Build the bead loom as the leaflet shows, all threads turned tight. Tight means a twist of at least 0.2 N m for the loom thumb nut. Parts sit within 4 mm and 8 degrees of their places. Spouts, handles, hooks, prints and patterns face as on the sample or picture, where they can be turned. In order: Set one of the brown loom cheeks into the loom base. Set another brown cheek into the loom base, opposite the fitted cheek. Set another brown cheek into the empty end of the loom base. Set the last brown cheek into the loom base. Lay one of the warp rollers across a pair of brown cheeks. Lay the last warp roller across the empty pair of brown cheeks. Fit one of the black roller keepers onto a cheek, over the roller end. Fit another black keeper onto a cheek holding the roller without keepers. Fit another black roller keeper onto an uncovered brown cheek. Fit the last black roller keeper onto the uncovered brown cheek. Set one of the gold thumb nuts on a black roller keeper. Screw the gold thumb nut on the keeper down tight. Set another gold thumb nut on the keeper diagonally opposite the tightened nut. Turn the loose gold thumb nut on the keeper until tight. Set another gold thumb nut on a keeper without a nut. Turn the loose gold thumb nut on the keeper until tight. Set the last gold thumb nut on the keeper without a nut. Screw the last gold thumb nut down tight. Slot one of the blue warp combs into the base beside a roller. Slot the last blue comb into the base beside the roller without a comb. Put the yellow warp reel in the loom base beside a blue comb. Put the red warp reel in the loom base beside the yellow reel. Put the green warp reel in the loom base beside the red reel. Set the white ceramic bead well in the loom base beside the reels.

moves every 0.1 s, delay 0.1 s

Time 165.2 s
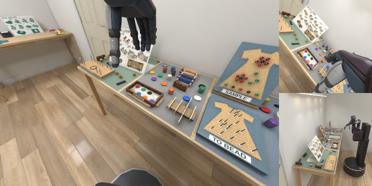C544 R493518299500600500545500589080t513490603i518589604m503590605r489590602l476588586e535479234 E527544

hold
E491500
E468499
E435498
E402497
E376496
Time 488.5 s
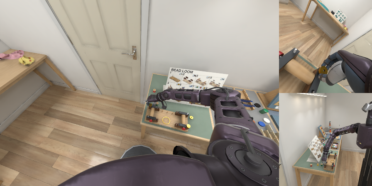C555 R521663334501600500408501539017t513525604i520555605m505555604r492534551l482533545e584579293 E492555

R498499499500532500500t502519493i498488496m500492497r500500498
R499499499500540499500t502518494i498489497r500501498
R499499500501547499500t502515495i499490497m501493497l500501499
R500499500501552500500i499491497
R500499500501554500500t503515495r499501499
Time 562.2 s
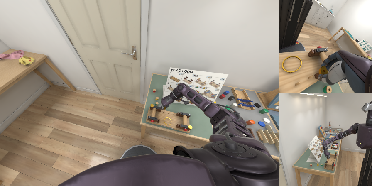C555 R541659326500600500410500456019t513524605i520556605m505555606r491536547l482535543e585593282 E492555

R462499504500470500500e468492538
R463499501500471500500e468490534
R466499490500473500500e476491525
R469499478500475500500e484492516
R474499466500478500500e495491509
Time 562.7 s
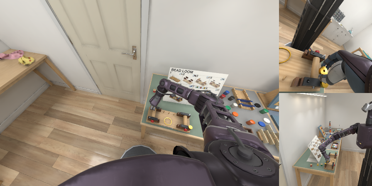C555 R524658324500600500442500419019t513524605i520556605m505555606r491536547l482535543e572589296 E492555

R479499461500482500500e500488508
R486499466500487500500e502488507
R491499476500492500500e501490506
R495500488500496500500
hold
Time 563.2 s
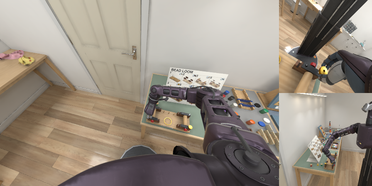C555 R518658311500600500460500408019t513524605i520556605m505555606r491536547l482535543e572584300 E492555

hold
R499499499
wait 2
R499501499499500500500e499498501
R499502498e498496503
R499502498e499496503
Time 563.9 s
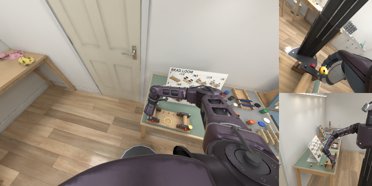C555 R517659310500600499460499408019t513524605i520556605m505555606r491536547l482535543e571584300 E492555

R499502499e499498502
R499503500t499512496m501494497e498500501
R499504499
R499505499
R499504499
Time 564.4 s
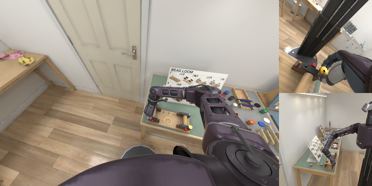C555 R517661310500600499460499408019t511523604i520555605m506555605r491536547l482535543e570584301 E492555

R499504499
R499504499t502509498i499496499m500496499
R499503499
R499502499
R500502499
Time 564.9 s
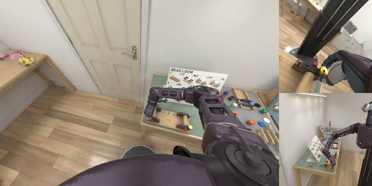C555 R517663310500600499460499408020t512523604i520556605m506556605r491536547l482535543e569585301 E492555

hold
hold
hold
R499500499501504500500t503515496i499493498m499493497
R499500499501509500500t503518495i499492498m499491497
R500500499500519500500i499491498
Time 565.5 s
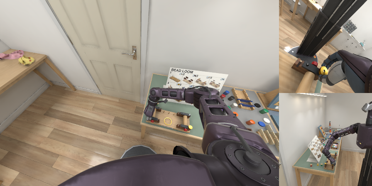C555 R517663310500600500455500411019t512523604i520555605m505555605r491536547l482535543e570585300 E492555

R500500499500529500500t503519494
R499500499500540500500t503519494m500490496e528497483
R499500499500549500500t503520494i498491497
R499500500500554500500
R500500500501553500500t503518494
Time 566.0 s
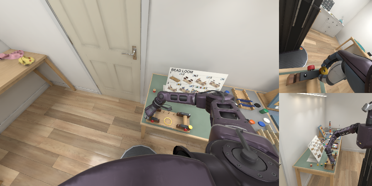C555 R517663310500600499408500461018t512524605i520555605m506556605r491536547l482535543e583584291 E492555

R500500500501549500500i499492498m499491497
R499500499500544501500t503516495e518504477
R498500499500542501500e515520465
R498500499500543500500t502514496i499493498m499492497
R499500500501546500500t502516495i499493498m499492497
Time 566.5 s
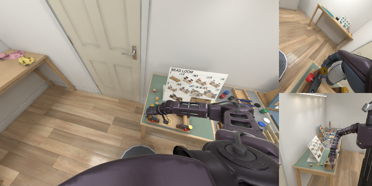C555 R517663310500600499407500537019t513524605i520555605m505556605r491536547l482535543e592589277 E492555

R499500500501550500500
R499500500501554500500
R500500501501556499500
R500500501500556499500
R500500500500540499500
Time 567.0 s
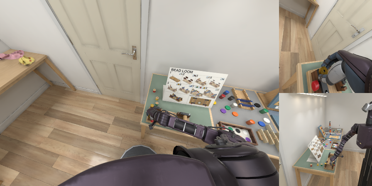C555 R517663310500600500471500596018t513524605i520555605m505555605r491536547l482535543e584609257 E492555

R500500500500519500500
hold
hold
R500499500500500499500
hold
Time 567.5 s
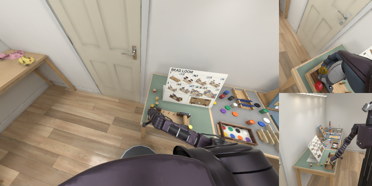C555 R517663310499600500488500599018t513524605i520555605m505555605r491536547l482535543e580612254 E492555

hold
R499499500500494500500t500509498i499495499m500495499
R499499500500485500500t500502500i500499500m500499500
R499499500500467499500t500498500i500502500m500502500
R499500500500450499500t500497500i500504500m500504500e532461534
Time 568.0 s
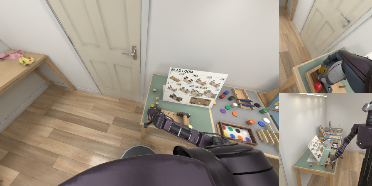C555 R517663310500600501467500594021t514522605i521556606m505556606r491536547l482535543e584608257 E492555

R499500499499441500500t499495499i500505499m500506499r500499501l500500501
R500500500499441501500i500504500r500498503l500499503
R500499501499447501500m501502500r500499505
R500498501500454501500i499500500l501499504
R501499501500458500500r500500502l501499503
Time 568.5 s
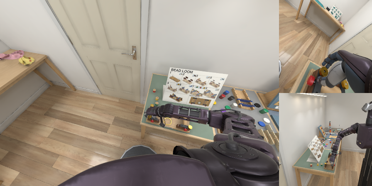C555 R517663310500600500404500530031t513517604i520561606m505561605r491534551l482534546e592587279 E492555

R501499501500458500500r500500502l501499503
R499499501500457500500
R498499500499454501500r500500502
R498499500499448500500r500500502l500500501
R498499499500442500500
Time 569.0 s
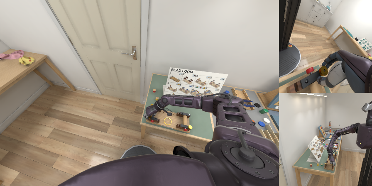C555 R517663310500600500411500454031t513517604i520561605m506561605r492534554l482532549e582584292 E492555

R498499499500440500500
R499499500500448500500
R499499500500469500500
Re491497507
hold
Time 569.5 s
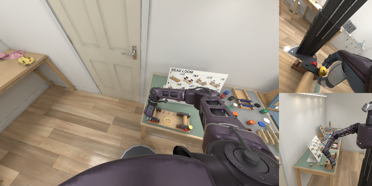C555 R517663310499600499460499408031t513517604i520561605m506561605r492534555l482533550e570586300 E492555

hold
R499500500500502499500t500503500i500497500m500496500
R499500500500504499500t500504500i500495500m500495500
R499500499500507500500m500495500
R499500499500511500500t500503501i500495500m500495500
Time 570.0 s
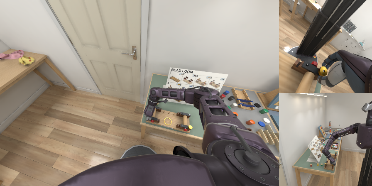C555 R517663310500600499456499410024t513520604i520557605m506557606r492534555l482533550e570585300 E492555

R500500499500521500500t499503501
R499500499500531500500t499504500i501500500m500499499
R500500499501542500500t500506498i500497499m500496498
R499500499501549500500t503517494i499491497m499491496r500500498l500501498e532495478
R500500499500553500500t505525491i498486496m499486495l501500498
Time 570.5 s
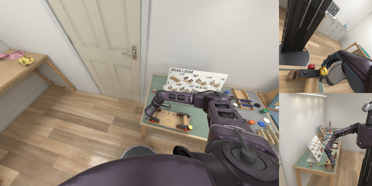C555 R517663310500600500414500449019t511523604i521555605m506555605r492534555l482533550e582585292 E492555

R500500499500554500500t505525491r500500498l501500498
R499499499500550500500i497486495m499486494r500500498l501500498e523499477
R498499498500546501500t504522491m500487494r500500498e519514467
R498500498500545501500t503520493i497488496m500489496r500500498l500500498e514528457
R499499498500546500500t503519494i498490497m500491497r500500498l500500498
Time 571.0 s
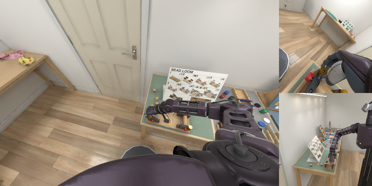C555 R517663310500600499405500530018t512523604i520554605m505554605r492534551l483533547e592588278 E492555

R499499498501549499500t503517494i499491497m500492497r500500498
R499499499501553499500t504515496i499492498m500492497r500500498l500500498e487543448
R499499500501555500500t504514496m500493497r500501498l500501498
R499499499501556500500t504514496i498493498
R499499499501548499500t503513497r500501499
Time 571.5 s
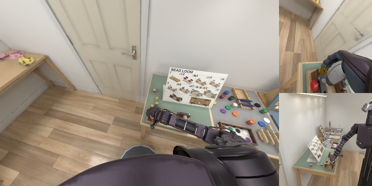C555 R517663310499600500463500593018t513523604i520554605m505554605r492535548l482534544e584609255 E492555

R500499499501529499500r500501499l500501499
Rt503514496i499491497
hold
hold
R499500499500494500500t501512497i498493498m500494498
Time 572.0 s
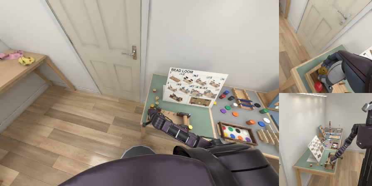C555 R517663310500600501487499599018t514523604i521555605m505554605r492536547l482535543e578614250 E492555

R498500500499486500500t500505499i499497499m500498499
R498500500499468500500t500499500i500501500m500501500
R498500499500451500500t500497500i501503500m500503500
R499500499500442500500t500495500i500505500m500505500
R500500499499441500500t499495500i500505500m500506500r500500501l500500502
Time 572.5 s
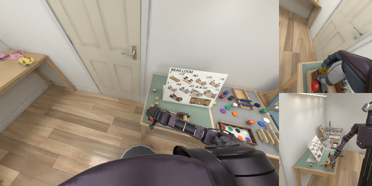C555 R516663310500600500432500574025t514520605i521558605m505558606r492536547l482535543e589602263 E492555

R500499500499446500500t499497500m500504500r500498505l500499503
R500499501500452501500t499499500l500498505e500461549
R501499501500455500500r500499503
R502500502500456500500m500499500r500500502l500500503
R499499500499454500500r500500502l501500501
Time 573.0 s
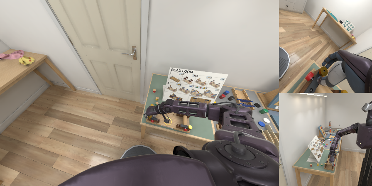C555 R518664310501600500400501498031t513517605i520561605m505561606r492534552l482533548e589586284 E492555

R497499499499449501500l501500501
R497499499500444500500r500500502l500500501
R498499499500441500500l500500501e463501530
R498499499499440500500l500500501e459496532
R499499500499455500500
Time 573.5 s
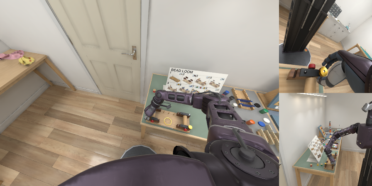C555 R517663310500600500443500418031t513517605i520561605m505561606r492534555l482533550e574586297 E492555

R499499500500478499500
R500500499500494499500
hold
hold
R499500499500502500500t500506500i500494500m500494500
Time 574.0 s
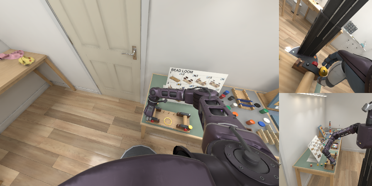C555 R517663310500600499460499408031t513517605i520561605m505561606r492534555l482533550e569586300 E492555

R499500499500504500500
R499499499500507500500i500494500m500494500
R499499499501512500500t500501500i499499500m500499500e509497497
R499500499501521500500t501512496i499494498m500494497r500500499l500500499
R500500499500530500500t502524491i498489496m500489494r500500498l500500498
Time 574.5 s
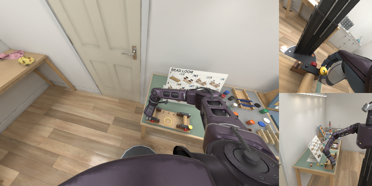C555 R517663310500600500444500417020t513522605i520555605m505555606r492534555l482533550e573585298 E492555

R500500499500541500500t503528489i498487495m500487494l501500498
R499499499500549500500i498487496r500500498l501501498e532495479
R499499499500552500500t505527489i498486495m499486494r500500498l501501498
R500499499500551500500t505526490i498487496m499487495r500500498
R499499499500549500500t505523491i498488496m500488495r500500498l500500498e522498477
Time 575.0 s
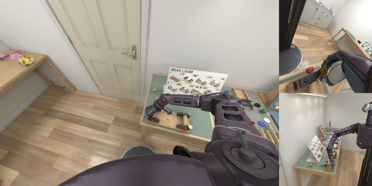C555 R517663310501600500402501482017t512524604i521554605m504554605r492534552l483534547e587583289 E492555

R498499498500547500500t504521493i498489497m500489496r500500498l500500498e518513467
R498499498500546501500t504519494i498490497m500490496r500500498e514529455
R498499499500546500500t504517495i498492498m500491497r500500498l500500498
R499500499501548499500t505515495i498494498m500493497
R499500500501551499500t505513497i498495499m500494498r499501498l500501499
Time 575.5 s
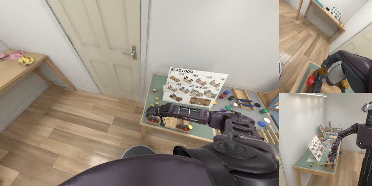C555 R517663310500600499419501558018t511523604i520554605m505555605r492534549l482534544e591595269 E492555

R499499500501554500500t505512497l500501499
R499499500501556500500t504514496i499494498
R500500500501550499500r500501499
R500500499501531499500t503513496
R499499500500512499500t503514496i499493498m500493497r500501500
